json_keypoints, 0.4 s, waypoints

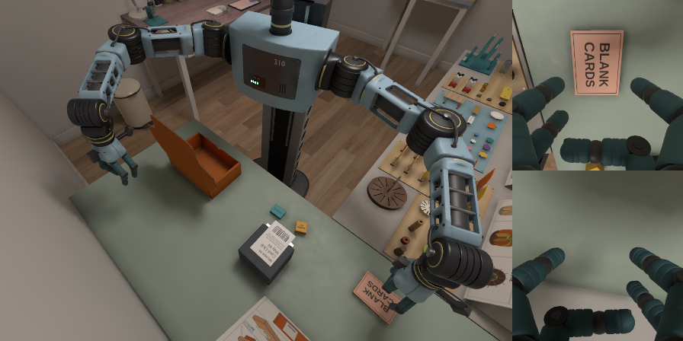R 578 -282 141, 14 0 -99, -1 100 0, 58, tips 19 -37 131, 19 37 131, -19 37 131, -19 20 93. L 510 536 119, 0 0 -100, 95 -31 0, 59, tips 18 37 131, 19 -38 131, -19 -37 131, -19 -20 94. Base. Camera 765 291 752, -52 -27 -81, -47 88 0
{"right": {"points": [561.7, -281.7, 259.4, 578.6, -320.7, 140.6, 577.9, -242.8, 140.5], "thumb": [18.6, -37.3, 131.3], "index": [18.6, 36.7, 131.0], "middle": [-18.6, 37.2, 131.0], "ring": [-18.6, 19.9, 93.3]}, "left": {"points": [509.6, 536.3, 239.4, 547.3, 524.3, 119.5, 472.3, 548.5, 119.4], "thumb": [18.3, 37.4, 131.1], "index": [18.6, -37.6, 130.8], "middle": [-18.6, -37.3, 131.2], "ring": [-18.6, -20.2, 93.6]}, "base": [0.0, 0.0, 0.000]}

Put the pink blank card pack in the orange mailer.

{"right": {"points": [561.3, -281.6, 259.6, 578.2, -320.7, 140.8, 577.5, -242.9, 140.6], "thumb": [18.6, -37.5, 131.2], "index": [18.6, 36.7, 131.1], "middle": [-18.6, 37.1, 131.1], "ring": [-18.6, 20.0, 93.3]}, "left": {"points": [510.3, 538.9, 185.6, 566.6, 520.7, 65.7, 454.1, 557.1, 65.6], "thumb": [18.3, 57.4, 131.1], "index": [18.6, -57.5, 130.8], "middle": [-18.6, -57.3, 131.2], "ring": [-18.6, 55.9, 131.1]}, "base": [-0.2, 0.0, 0.000]}
